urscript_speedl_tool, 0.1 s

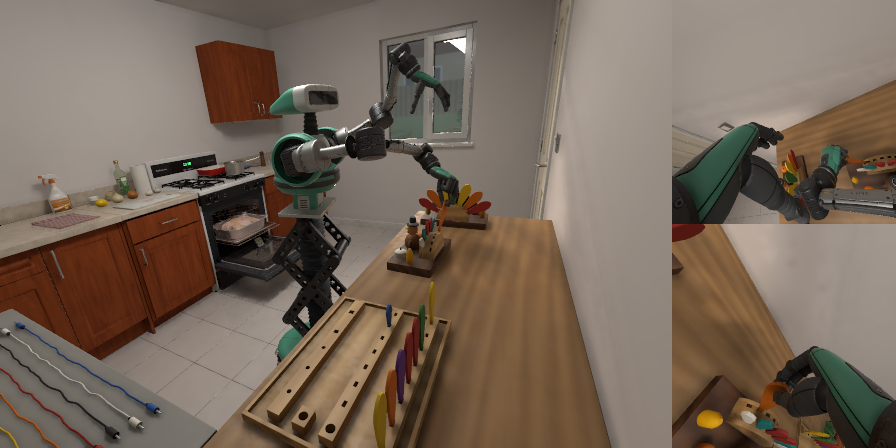R 383 342 1127, -21 88 -43, 86 -4 -52, 0, tips 16 39 125, 25 55 125, 5 53 126, -10 43 56, -22 42 50. L 340 8 1213, 0 100 0, -97 0 24, 96, tips 15 12 123, 21 -106 124, 4 -106 125, -13 -107 122, -28 -104 102. Base. Camera 1402, -3 33 94, 100 8 0

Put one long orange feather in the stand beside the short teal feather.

speedl(in_tool([0.000, 0.000, 0.000, 0.00, 0.00, 0.00]), a=5) # right
rq_move(255) # right
set_thumb([0.000, 0.000, 0.000]) # right
set_index([0.000, 0.000, 0.000]) # right
set_middle([-0.001, 0.020, 0.011]) # right
set_ring([0.000, 0.000, 0.000]) # right
set_little([0.000, 0.000, 0.000]) # right
speedl(in_tool([0.000, 0.000, 0.000, 0.00, 0.00, 0.00]), a=5) # left
rq_move(0) # left
set_thumb([0.000, 0.000, 0.000]) # left
set_index([0.000, 0.000, 0.000]) # left
set_middle([0.000, 0.000, 0.000]) # left
set_ring([0.000, 0.000, 0.000]) # left
set_little([0.000, 0.000, 0.000]) # left
set_base([0.000, 0.000, 0.00])
